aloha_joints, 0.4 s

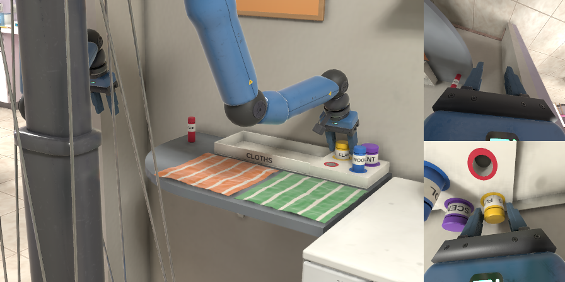R joints 19 17 82 6 -74 -14, 611 -377 65, 44 -4 -90, 10 100 0, 53. L joints 18 -15 133 5 -101 -16, 376 289 135, 31 1 -95, 0 100 0, 48. Torso joints 775. Base. Camera -963 -854 569, 83 48 -29, 50 -86 1
[0.309, -0.262, 2.329, 0.090, -1.766, -0.276, 0.51, 0.336, 0.292, 1.435, 0.107, -1.287, -0.247, 0.56, 0.775, 0.000, 0.000, 0.000]

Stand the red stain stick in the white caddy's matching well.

[0.310, -0.262, 2.329, 0.091, -1.766, -0.278, 0.51, 0.289, 0.249, 1.627, 0.091, -1.431, -0.203, 0.53, 0.775, 0.000, 0.000, 0.000]
